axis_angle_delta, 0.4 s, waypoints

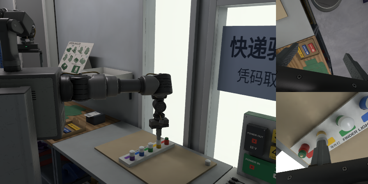R 325 -688 100, 0 -1 -100, -9 100 -1, 0. L 453 33 541, 0 0 -100, 0 100 0, 110. Base. Camera -973 -304 737, 95 -19 -25, -19 -98 0

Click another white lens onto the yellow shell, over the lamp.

right position: 0.0 -0.2 -1.0; rotation: 0.99 0.08 0.07 0.7; gripper: 0.0
left position: 0.3 -0.5 -0.1; rotation: 0.84 0.55 -0.02 0.3
base: 0.0 0.0 0.0
